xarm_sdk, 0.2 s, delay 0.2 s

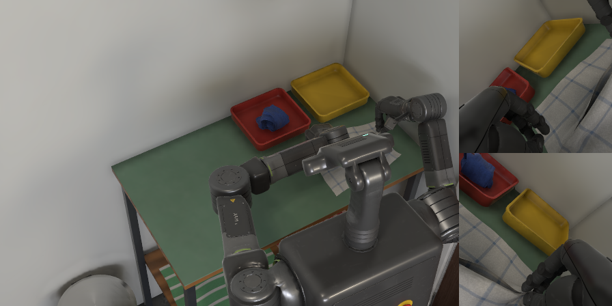R 482 -428 62, 10 1 -99, 99 8 10, 0, tips 15 37 125, 24 48 125, 6 49 125, -10 43 56, -22 42 51. L 478 -233 61, 10 -3 -99, -95 30 -10, 0, tips 15 -45 120, 26 -54 126, 4 -54 124, -10 -41 58, -22 -41 52. Base. Camera -581 574 1588, 58 -29 -76, -45 -89 -1
right.set_servo_cartesian([481.6, -428.4, 61.7, 174.0, -0.1, 94.7])
right.set_gripper_position(0)
right.move_thumb(14.9, 37.3, 124.5)
right.move_index(23.7, 48.0, 125.0)
right.move_middle(5.8, 48.6, 124.8)
right.move_ring(-10.1, 42.8, 55.8)
right.move_little(-21.9, 41.7, 50.7)
left.set_servo_cartesian([477.6, -232.8, 61.3, -174.2, 0.3, -107.6])
left.set_gripper_position(0)
left.move_thumb(14.8, -44.5, 119.8)
left.move_index(26.3, -54.4, 126.0)
left.move_middle(3.8, -53.8, 123.9)
left.move_ring(-9.9, -41.3, 57.6)
left.move_little(-21.9, -40.7, 51.5)
base.move(0.0, 0.0, 0.0)

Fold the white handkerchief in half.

right.set_servo_cartesian([481.6, -428.5, 61.5, 174.0, -0.1, 94.7])
right.move_thumb(21.4, 79.7, 99.9)
right.move_index(16.9, 28.0, 114.2)
right.move_middle(4.1, 29.6, 112.3)
right.move_ring(-10.2, 43.0, 55.6)
right.move_little(-21.5, 41.7, 50.6)
left.set_servo_cartesian([478.7, -235.4, 54.2, -175.3, 0.3, -106.6])
left.set_gripper_position(492)
left.move_thumb(12.8, -10.5, 122.8)
left.move_index(24.9, -82.1, 126.4)
left.move_middle(4.9, -81.8, 126.3)
left.move_ring(-9.9, -40.4, 65.5)
left.move_little(-21.1, -38.9, 59.1)
base.move(0.0, 0.2, 0.0)
